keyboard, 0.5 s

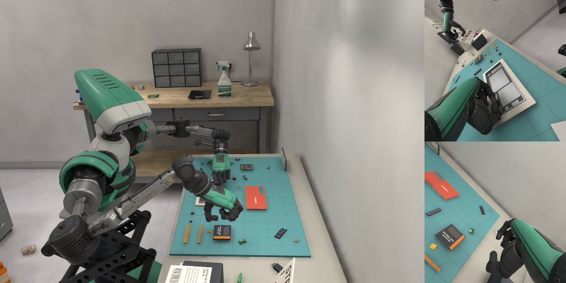R 7 610 807, 0 100 0, 99 0 12, 16, tips 17 25 106, 17 69 107, 6 43 74, -10 40 66, -22 39 60. L -7 742 1219, 0 100 -10, 7 9 99, 0, tips 18 -40 104, 20 -51 105, 6 -44 66, -10 -40 59, -22 -41 53. Base. Camera 752, -2 40 92, 100 4 0

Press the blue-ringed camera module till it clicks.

R> x1 L> d1 r13 s1 middle 0 -1 -1 ring -1 -1 -2 little 0 -1 -2
